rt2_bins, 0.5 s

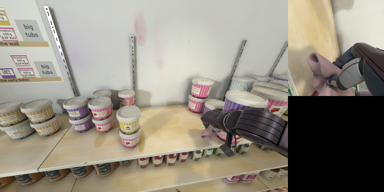R 488 -227 1396, 42 -39 -82, 80 58 13, 11, tips 12 23 105, 19 45 106, 7 47 107, -10 38 102, -23 40 92. Base. Head 7 25. Camera 143 9 1689, 90 12 -42, 13 -99 0

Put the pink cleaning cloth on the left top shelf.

0 123 165 182 137 135 163 255 128 128 128 128 128 128 128 128 128 128 128 128 128 128 128 128 128 128 128 128
